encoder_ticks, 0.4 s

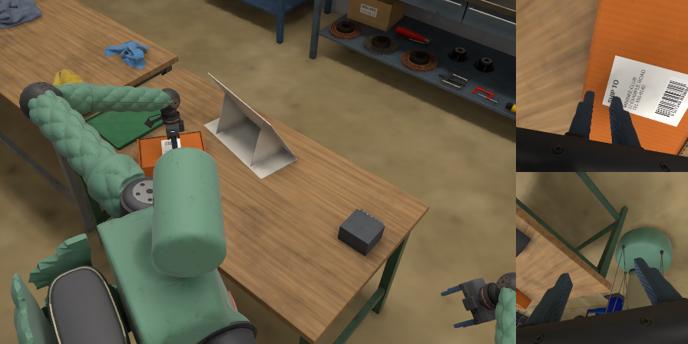R joints 58 42 -64 91 97 -88 51, 776 -170 956, -29 42 -86, -19 -91 -38, 80. L joints 80 108 -109 94 102 -68 144, 348 878 906, -6 -20 -98, 28 94 -21, 21. Torso joints 790. Base. Camera -70 -545 2251, 34 61 -71, 88 -48 1
2709,2523,1316,3080,3149,1046,2624,80,2962,3276,811,3119,3208,1273,3685,21,790,0,0,2048

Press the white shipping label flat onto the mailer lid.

2708,2522,1315,3079,3148,1047,2623,80,2985,3281,891,3178,3188,1182,3764,52,791,0,0,2048
